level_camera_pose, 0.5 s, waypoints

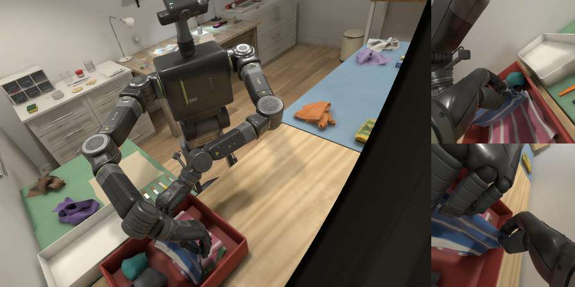R -173 694 350, 9 95 -30, 83 9 55, 0, tips 17 45 121, 22 60 125, 4 57 125, -13 53 122, -28 55 110. L -281 683 467, -28 92 -27, 67 39 63, 0, tips 17 -45 121, 22 -60 126, 4 -56 124, -13 -53 121, -27 -55 109. Base. Camera 1619, -11 64 76, 99 17 0
R457673338509595470583509555000t500500500i500500500m500500500r500500500l500500500 L430671367472592473567539563000t500500500i500500500m500500500r500500500l500500500 B500500500

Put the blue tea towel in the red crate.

R462679342500593464578523558000t501513494i499487495m500495498 L435677372473593474568538563000t501487494i499514495m500504498r500499500
